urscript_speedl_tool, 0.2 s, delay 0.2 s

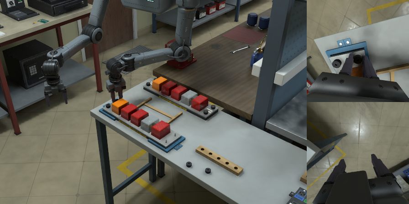R -521 1091 1610, 0 100 0, -97 0 -26, 80. L -209 1110 1654, -1 100 0, 92 0 38, 29. Base. Camera 1154, -1 56 83, 100 1 0

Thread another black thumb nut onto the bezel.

speedl(in_tool([0.000, 0.000, 0.000, 0.00, 0.00, 0.00]), a=5) # right
rq_move(38) # right
speedl(in_tool([-0.003, -0.003, -0.028, 0.00, 0.00, 0.00]), a=5) # left
rq_move(149) # left
set_base([0.000, 0.000, 0.00])
